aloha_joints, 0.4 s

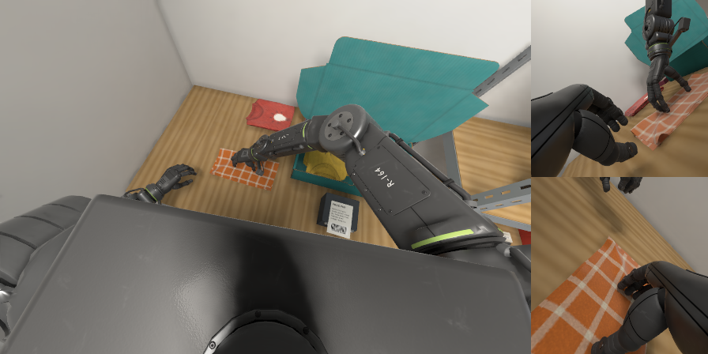R joints 76 -15 -145 58 1 8 97, 435 163 816, 0 2 -100, 11 99 2, 72, tips 12 -3 104, 18 81 105, 3 81 105, -11 82 102, -23 80 90. L joints -42 48 2 95 -5 37 43, 330 339 873, 55 -38 -74, -66 35 -67, 23, tips 13 -21 105, 18 -57 106, 3 -57 105, -11 -58 102, -24 -59 92. Torso joints 844. Base. Camera 111 14 1491, 40 7 -91, 18 -98 0
[-0.735, 0.840, 0.033, 1.656, -0.095, 0.643, 0.747, 0.29, 0.013, -0.021, 0.105, 0.018, -0.057, 0.106, 0.003, -0.057, 0.105, -0.011, -0.058, 0.102, -0.024, -0.059, 0.092, 1.320, -0.259, -2.525, 1.008, 0.022, 0.143, 1.691, 0.89, 0.012, -0.003, 0.104, 0.018, 0.081, 0.105, 0.003, 0.081, 0.105, -0.011, 0.082, 0.102, -0.023, 0.080, 0.090, 0.844, 0.000, 0.000, 0.000]

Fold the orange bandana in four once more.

[-0.735, 0.840, 0.033, 1.656, -0.095, 0.643, 0.747, 0.29, 0.012, -0.021, 0.105, 0.018, -0.057, 0.106, 0.003, -0.057, 0.105, -0.011, -0.058, 0.102, -0.023, -0.058, 0.092, 1.305, -0.262, -2.526, 0.987, 0.019, 0.151, 1.686, 0.89, 0.013, -0.003, 0.104, 0.018, 0.081, 0.105, 0.003, 0.082, 0.105, -0.011, 0.082, 0.102, -0.023, 0.081, 0.089, 0.844, 0.000, 0.000, 0.000]
